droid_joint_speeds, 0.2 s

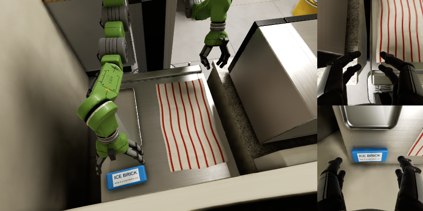R joints 11 44 33 39 143 118 42, 736 -310 118, 34 -1 -94, 3 100 0, 126, tips 18 -74 147, 18 74 147, -18 74 147, -18 -74 147. L joints -5 -53 76 112 132 133 -139, 410 168 108, 50 -5 -87, -10 -100 0, 44, tips 18 30 146, 18 -30 147, -18 -30 147, -18 30 147. Torso joints 642. Base. Camera 857 -208 743, -43 11 -90, 25 97 0

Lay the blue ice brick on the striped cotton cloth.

[0.00, 0.01, -0.03, 0.05, -0.02, 0.04, -0.02, 0.00, 0.000, 0.000, 0.000, 0.000, 0.000, 0.000, 0.000, 0.000, 0.000, 0.000, 0.000, 0.000, 0.00, 0.01, -0.01, 0.02, -0.02, 0.04, -0.03, 0.65, 0.000, 0.000, 0.000, 0.000, 0.000, 0.000, 0.000, 0.000, 0.000, 0.000, 0.000, 0.000, -0.034, 0.000, 0.000, 0.00]
